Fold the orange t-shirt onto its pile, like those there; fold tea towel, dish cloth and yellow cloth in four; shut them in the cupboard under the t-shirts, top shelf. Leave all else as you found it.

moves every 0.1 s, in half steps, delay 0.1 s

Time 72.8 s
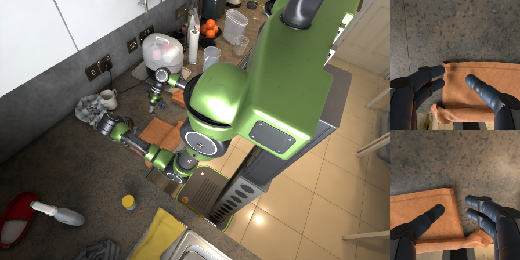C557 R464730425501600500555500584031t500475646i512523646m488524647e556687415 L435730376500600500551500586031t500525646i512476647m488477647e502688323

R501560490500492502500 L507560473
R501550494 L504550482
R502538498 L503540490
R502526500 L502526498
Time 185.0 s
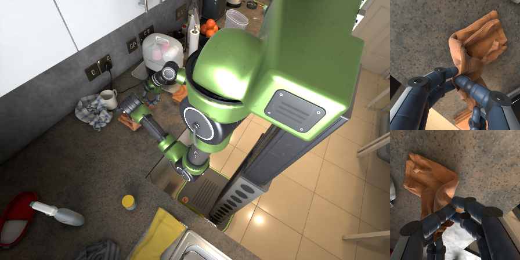C557 R457709424484598490599517503000t500493644i512504646m488496644e566673411 L444710403501599517463485592000t500509644i512497646m488496646e513674320

L502498498
L502498498
hold
hold
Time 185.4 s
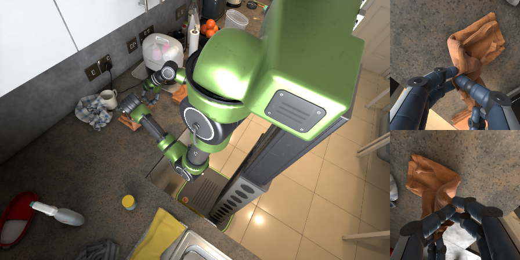C557 R456709425483598490598517503000t500493644i512504646m488496644e566673411 L443710403501598517463484591000t500509644i512497646m488496646e512674321

hold
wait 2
R498500502 L498500502
R493502505500502500500 L491502505
R483506510500504500500 L483504510502498498500
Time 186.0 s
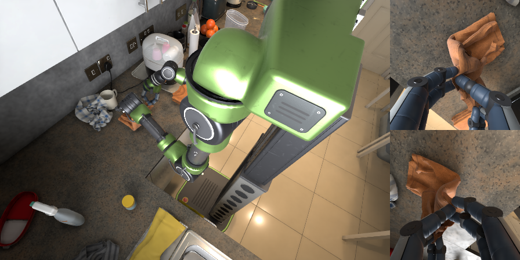C557 R456709425483598490598517503000t500493644i512504646m488496644e566673411 L443710403501598517463484591000t500509644i512497646m488496646e512674321

R476508514500506500500 L476506514502496498500
R470508517500506500500 L472506517502494498500
R472508517500506500500 L472508517502494500500
R472508519 L472508517502494500500
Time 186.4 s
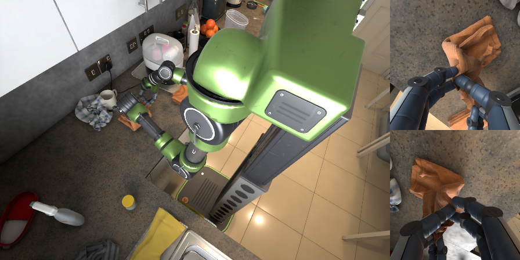C557 R452710427483598490599517500000t500493644i512504646m488496644e562673412 L439711406502598518461484591000t500509644i512497646m488496646e509673323

R472510517502506502500 L474506517502494500500
R472508517502506502500 L474506515502494500500
R472510515500506502500 L474508517
R472512517500506500500 L472510515502496500500
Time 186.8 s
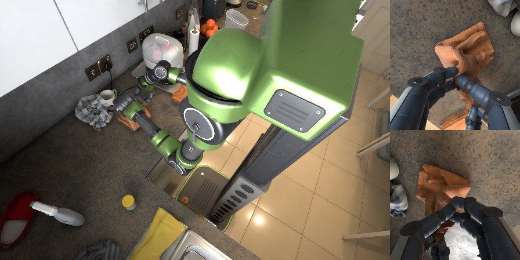C557 R447712430482598491598517496000t500493644i512504646m488496644e557672413 L434712409501598519457483589000t500509644i512497646m488496646e505672326

R472514517500506500500 L474512515502494500500
R474516517500506500500 L474514515
R476516515 L476518514500494500500
R478518514500504500500 L476518514
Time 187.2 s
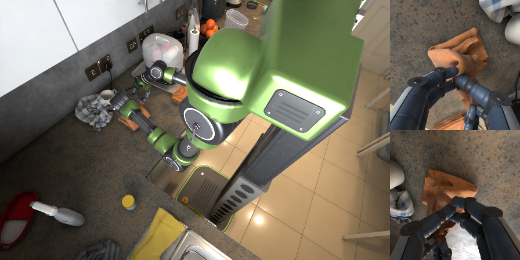C557 R441715433482598491598517493000t500493644i512504646m488496644e552670415 L429715412501598520455483587000t500509644i512497646m488496646e502671329

R476520514500506500500 L478520514500496500500
R476522514500506500500 L478520514500496500500
R478522516500506500500 L478522514500496500500
R478522516500506500500 L479522512500494500500
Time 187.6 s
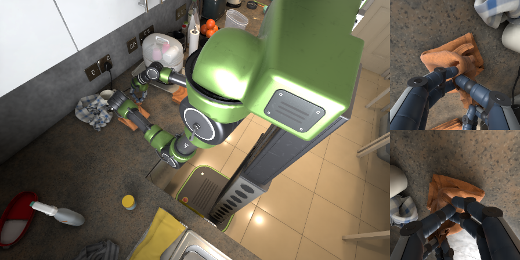C557 R437719436482598491598517490000t500493644i512504646m488496644e548669416 L424719415501598520452483586000t500509644i512497646m488496646e498670332

R478522514498506500500 L479522512
R478522514 L481522512502496500500
R481524512500504502500 L483524512500496500500
R483526512500504502500 L483526512500496500500
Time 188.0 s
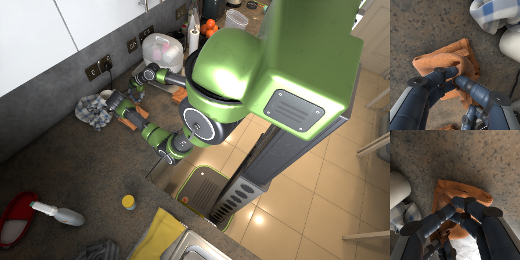C557 R432723439483598491598516487000t500493644i512504646m488496644e543667418 L420723417501598520450483585000t500509644i512497646m488496646e495669335

R485528510500506500500 L485528510500496500500
R485528510 L485528508
R485530508500504500500 L487530509500496500500
R487530509 L487530507
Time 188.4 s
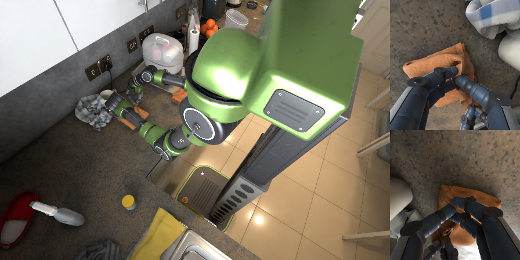C557 R429728441482598491597516484000t500493644i512504646m488496644e539665419 L417728419501598520448483584000t500509643i512497646m488496646e492667338

R487528509500504500500 L487530509500496500500
R489524507 L491524505
R494518503 L494518503
L498508502
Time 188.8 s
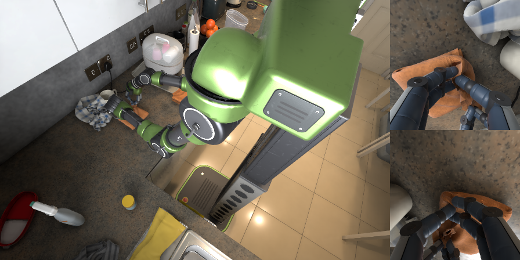C557 R426734443482598491597516482000t500493644i512504646m488496644e535662420 L414734421501598520446484583000t500509643i512497646m488496646e489665340

R502502500
hold
hold
hold
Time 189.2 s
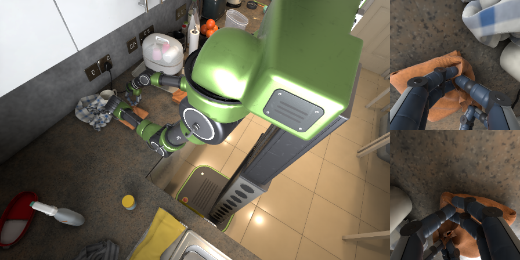C557 R426735443482598491597516482000t500493644i512504646m488496644e534662421 L413735421500598520446484583000t500509643i512497646m488496646e488665341

R504488496500498502500 L504488496
R511474493502494502500 L509474493502502500500
R519456488502488502500 L517454488502504500500
R528442483502484502500 L524440485502508500500
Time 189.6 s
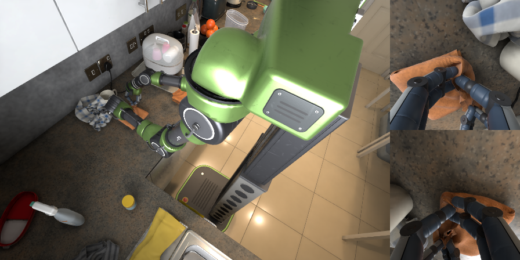C557 R426733443482598491597517483000t500493644i512504646m488496644e535663420 L414734421501598520446483583000t500509643i512497646m488496646e489665340

R535434478502482502500 L530434481500508502500
R539434476502484500500 L534434480500510502500
R543438473502486500500 L539438476500510502500
R543442473502488500500 L539442474500510502500
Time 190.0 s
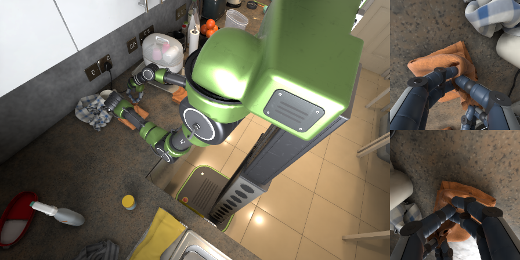C557 R431723439481598491598518493000t500493644i512504646m488496644e542666418 L418723418500598521451482585000t500509643i512497646m488496646e494668336

R539454474502490500500 L535454476500508500500
R530466481500492500500 L528466481500506500500
R519482488 L517480490
hold
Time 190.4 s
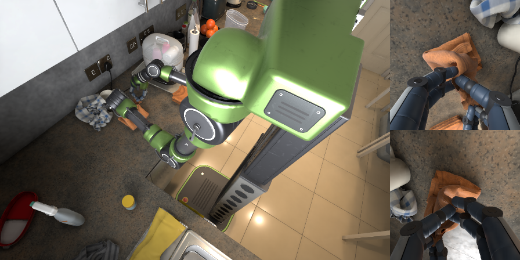C557 R438714435481598491598519500000t500493644i512504646m488496644e549669416 L425714414501598521455482588000t500509643i512497646m488496646e499670331

hold
hold
hold
hold
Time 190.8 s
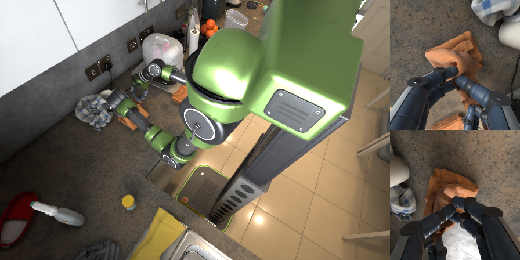C557 R439713434482598491598518500000t500493644i512504646m488496644e550669416 L425713413501598521456482588000t500509643i512497646m488496646e499670331

hold
hold
hold
R506502497 L506504497
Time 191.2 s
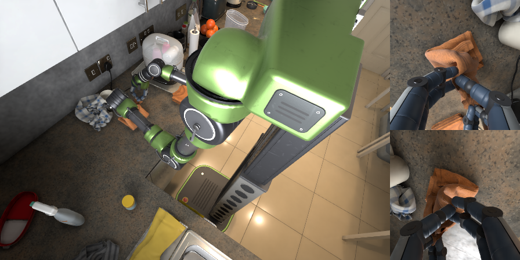C557 R439713434482598491598518500000t500493644i512504646m488496644e550669416 L425713413501598521456482588000t500509643i512497646m488496646e499670331

R513508493502500500500 L513510491
R519518488 L521518488
R524526485 L524524485500502502500
R524532486 L524532486
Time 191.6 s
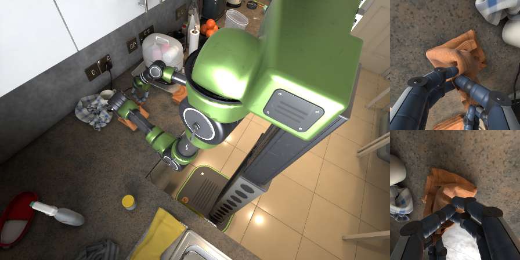C557 R441716433482598491598518500000t500493644i512504646m488496644e552670415 L427715412501598521456482588000t500509643i512497646m488496646e501671330

R519536490 L517536488
R511540495 L511542493498500500500
R504542498 L504542498
R500536500 L500536502
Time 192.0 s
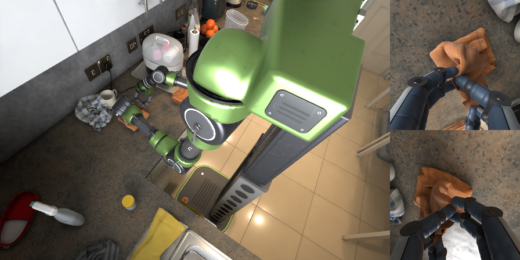C557 R444722432482598491598518501000t500493644i512504646m488496644e555671414 L430722410501598520457482588000t500509643i512497646m488496646e504672328

R498526502 L500526502
R500514500 L500514500
hold
hold
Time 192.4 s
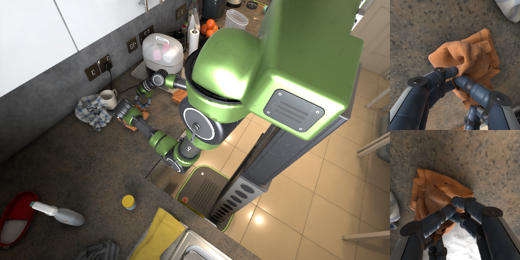C557 R443727432482598491598518501000t500493644i512504646m488496644e554671414 L430727411501598520456483588000t500509643i512497646m488496646e503672328

hold
hold
hold
R507490495500498500500 L507490495
R515478490 L515478490500502500500
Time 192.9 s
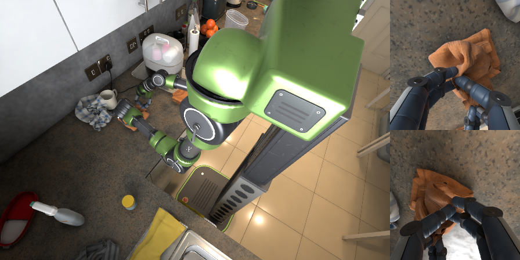C557 R443727432482598491598518501000t500493644i512504646m488496644e554671414 L430727410501598520456483588000t500509643i512497646m488496646e503672328

R526464483502496500500 L526464483
R535452478502494500500 L535452478502504502500
R541450472502494500500 L543450475
R545454471500494500500 L547452473502504500500
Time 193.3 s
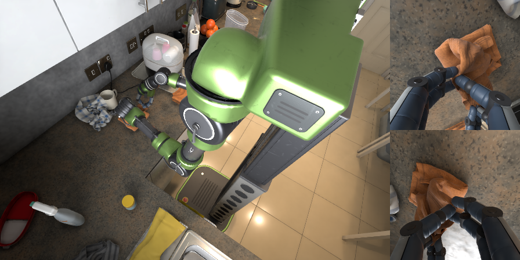C557 R448721429482598492598519503000t500493644i512504646m488496644e558672413 L434721407500598520458482589000t500509643i512497646m488496646e507673325

R550462469500494500500 L549462471500506500500
R552470469500492500500 L552472467500506500500
R554480466500492500500 L554482466500506502500
R556490462502492500500 L556490464500506500500
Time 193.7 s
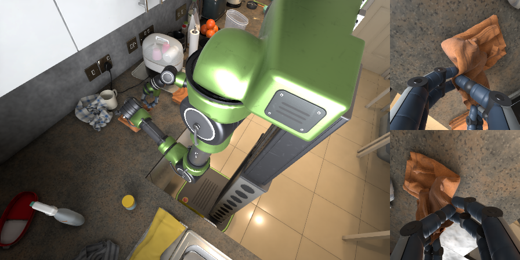C557 R456714424482598491598519508000t500493644i512504646m488496644e566673411 L443714402500598521461481590000t500509643i512497646m488496646e513674319

R558500462502492500500 L558500462500508500500
R558510462502492500500 L558508462500508500500
R556520466500494500500 L556520464500508502500
R552528467500494500500 L552528467500506502500
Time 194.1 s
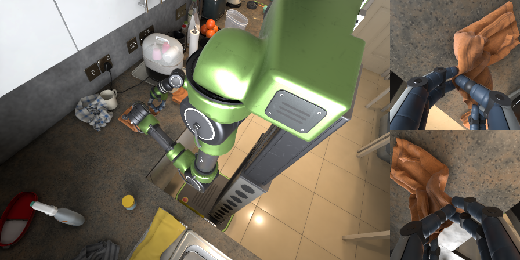C557 R466715417482598492597519512000t500493644i512504646m488496644e577674408 L453715396501598521465481592000t500509643i512497646m488496646e522674312

R548538469500494500500 L548538469500506500500
R543542473 L543544473500504500500
R537540478500496500500 L537540478500504500500
R528530485 L528530483
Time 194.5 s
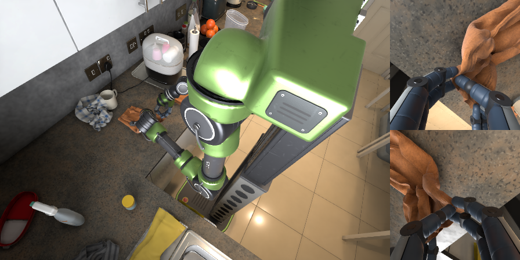C557 R474721412482598491597519515000t500493644i512504646m488496644e586674406 L461721391501598521468481593000t500509643i512497646m488496646e529673305

R517518490 L515516490
L509508495
L502502498
hold
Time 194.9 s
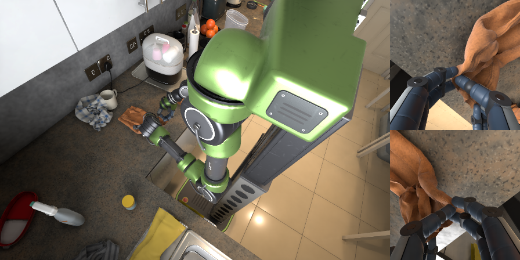C557 R477724410482598491597519516000t500493644i512504646m488496644e590673406 L463725389501598521469481593000t500509643i512497646m488496646e532672303

hold
R509502495500498502500 L509502495500502502500
R517506492 L515504490
R528512483502496502500 L526510481500504502500
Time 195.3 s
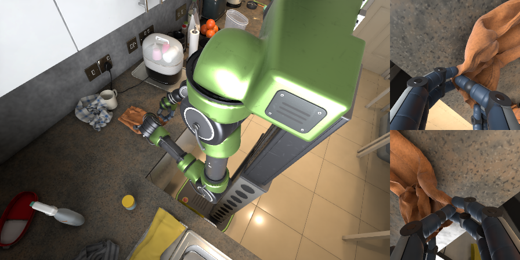C557 R477725410482598491597519517000t500493644i512504646m488496644e590673406 L464725389501598520469481593000t500509643i512497646m488496646e532672302

R537514478502494500500 L535514474
R543516475502494500500 L541518470500504500500
R545516475502494502500 L543516471500504502500
R545514473502494502500 L543514471500506502500
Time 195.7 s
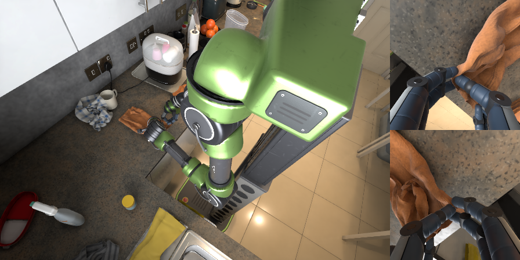C557 R484728406482598491596520520000t500493644i512504646m488496644e596672406 L470728384500598520471481594000t500509643i512497646m488496646e537671298

R545514473500492500500 L544512469
R547510473500492500500 L542510468500504500500
R545510473500494500500 L542508468500504500500
R537506476502494502500 L535506474500504500500
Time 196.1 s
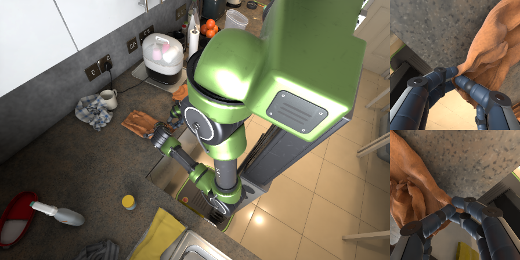C557 R492730402482598491595520524000t500493644i512504646m488496644e603671406 L477730379500598520474481595000t500508643i512497646m488496646e542668292

R528506483 L528504481500504500500
R517502492 L515504490
hold
hold
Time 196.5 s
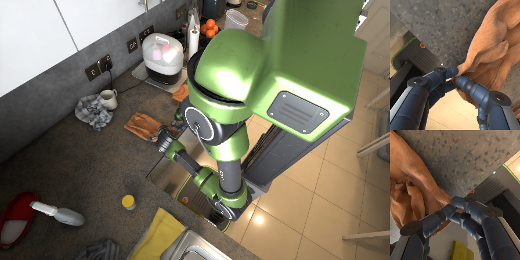C557 R496731399481598491594521527000t500493644i512504646m488496644e609669407 L482731376500598520476481595000t500508643i512497646m488496646e546666288

hold
hold
L502498500
R498496500500500498500 L498494502
R492488503498500498500 L493488505498500500500
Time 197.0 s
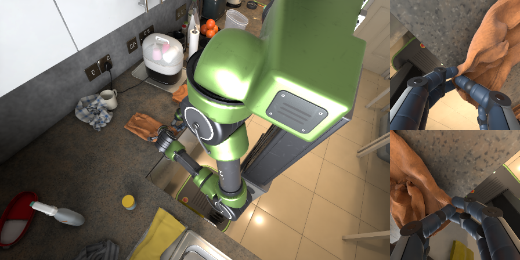C557 R496731399481598491594521526000t500493644i512504646m488496644e609669407 L481731376501598520476481595000t500508643i512497646m488496646e546666288

R481476510496498496500 L483476510496500498500
R470464517495498493500 L472464517497500494500
R461458522495498489500 L461458522495502491500
R455458523493498487500 L455458525493502489500
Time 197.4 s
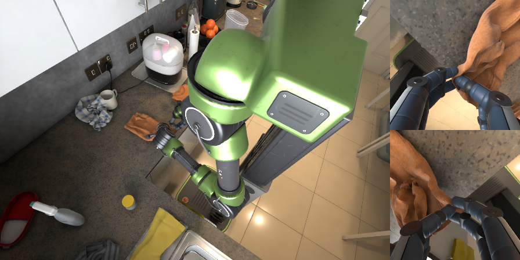C557 R494727400484598489594519527000t500493644i512504646m488496644e605670406 L479727377502598519476482595000t500508643i512497646m488496646e544668291

R453460525493498487500 L453460527491502487500
R451464527492500485500 L453462527491500487500
R451468529492500485500 L451466527490500485500
R449472529490500483500 L449472529490500485500
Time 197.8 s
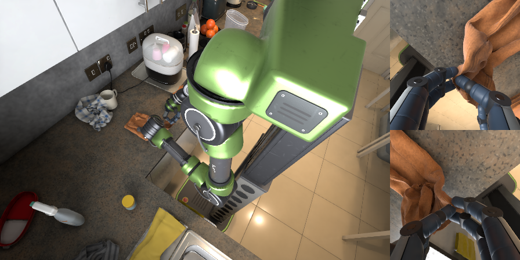C557 R485720405491599485595512527000t500493644i512504646m488496644e593673406 L471720382509599514476488596000t500508643i512497646m488496646e535672301

R447476528490500485500 L446476530490502485500
R444480530490500485500 L446480530490502485500
R444484532492500485500 L444482530490502485500
R444486532492500485500 L444486532489500487500
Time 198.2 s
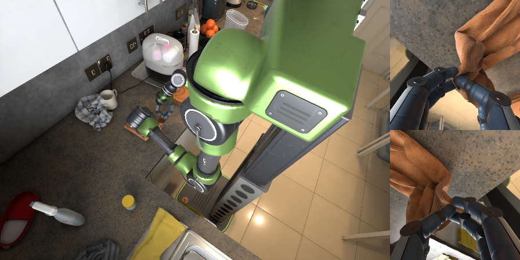C557 R476716410501598479596505526000t500493644i512504646m488496644e576674408 L462716387519598508476497597000t500508643i512497646m488496646e522674312

R444490532494500485500 L444488532491500487500
R446494532493502487500 L444492532491500487500
R446498532493502487500 L444496532491500489500
R446502530493502487500 L444502532491498489500
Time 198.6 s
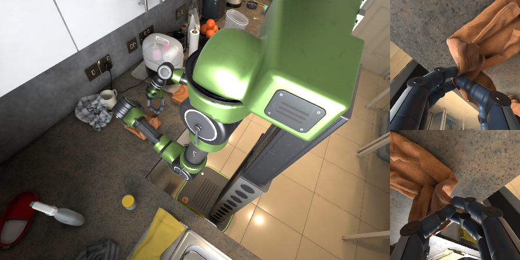C557 R466714416510596474596497526000t500493644i512504646m488496644e560672413 L451714393528596502476505597000t500508643i512497646m488496646e508673323

R444506532493502487500 L446508530491498489500
R444512530493502487500 L446512530493498489500
R446518530495502489500 L446518530493498491500
R449522529495502489500 L449522529493498491500
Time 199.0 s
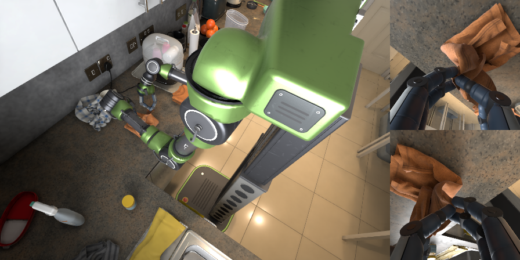C557 R456716421518594470596490525000t500493644i512504646m488496644e546668418 L441715398535594497476512596000t500508643i512497646m488496646e496669332

R451526529495502489500 L451526529491500491500
R453530527495502489500 L453530527491500491500
R459530524495502489500 L457528523493500493500
R468524519497502492500 L466522518497500494500
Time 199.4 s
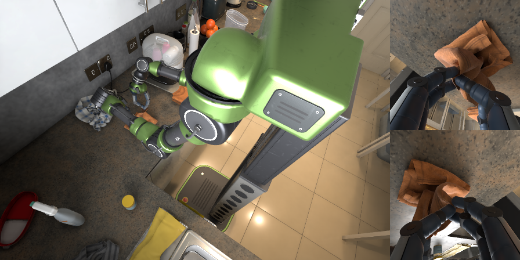C557 R446721426525591466595483525000t500493644i512504646m488496644e532660423 L432720404541591492477519595000t500508643i512497646m488496646e484663340

R481514512498502496500 L481514512498500496500
L491506505
hold
L504496498500500502500
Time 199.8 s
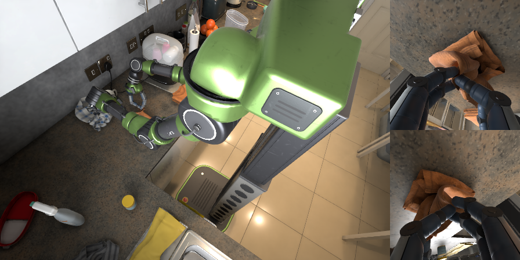C557 R441724429528589464595480524000t500493644i512504646m488496644e524655426 L427724406544589490477522595000t500508643i512497646m488496646e477658345

hold
hold
R500500500
R498500502 L500500500
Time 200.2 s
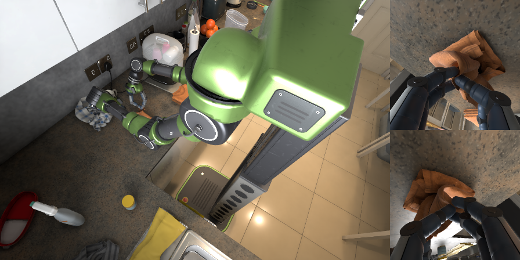C557 R442724429528589464595480524000t500493644i512504646m488496644e524655426 L427723406544589490477522595000t500508643i512497646m488496646e477658345

R498502504502500502500 L498502504502500502500
R493504509502502504500 L491506507
R488508515503502506500 L486510515504498504500
R482510520503502506500 L482514518505498507500
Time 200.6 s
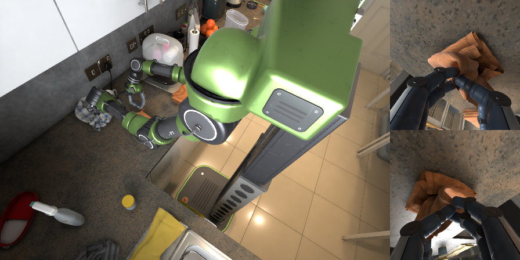C557 R441725430527590465595481524000t500493644i512504646m488496644e524654426 L426724407543590491477521595000t500508643i512497646m488496646e476658345

R479514522505502509500 L480516520505498509500
R479518522505502509500 L480518520505498509500
R484520520505502509500 L480520520505498509500
R484522518505502509500 L484522516505498509500
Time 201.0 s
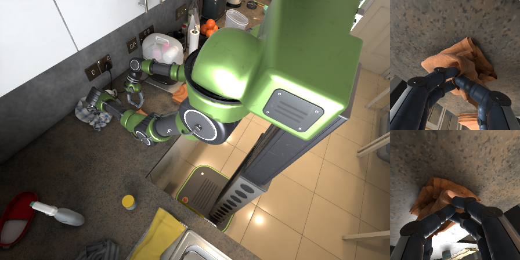C557 R437727433522592466596485522000t500493644i512504646m488496644e521652428 L422727410540592494475517595000t500508643i512497646m488496646e474656347

R486524517505502509500 L486526515505500509500
R489524513505502509500 L487524513505498509500
R491520509505502507500 L489520511505498507500
R493512507 L493514505
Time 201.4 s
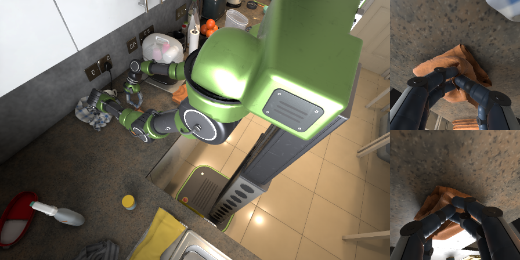C557 R433732437518593469597489521000t500493644i512504646m488496644e518649430 L419732414535593497474513596000t500508643i512497646m488496646e472653349

L498506502502500504500
R502500500502500502500
hold
hold
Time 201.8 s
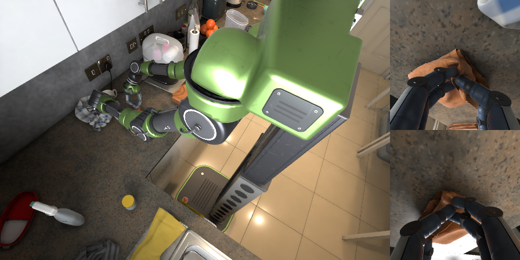C557 R432734438516594470597490520000t500493644i512504646m488496644e517647430 L418734415533594498473512596000t500508643i512497646m488496646e471653350

hold
hold
R502498498 L502498502502500500500
R498498498500500502500t500518489i500485491m500491493 L501498506t500481489i500515491m500515491
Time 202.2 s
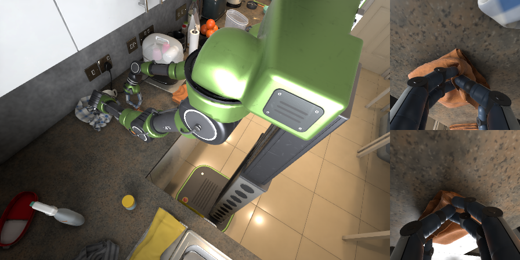C557 R432734438515594471597491520000t500493644i512504646m488496644e517648430 L418734415533594498473511596000t500508643i512497646m488496646e471653350

R496498498t500503497i500501497m500508499 L499496506502500502500t500497497i500499497m500499497
R496498498502500504500t500488501i500514500m500517501 L499496506502500504500t500511501i500485500m500485500
R496496498t500484503i500517501m500522503 L499498506504498504500t500515503i500483501m500483501
R496496496504500504500t500483503i500517501m500519503 L501498506t500515504i500484502m500484502
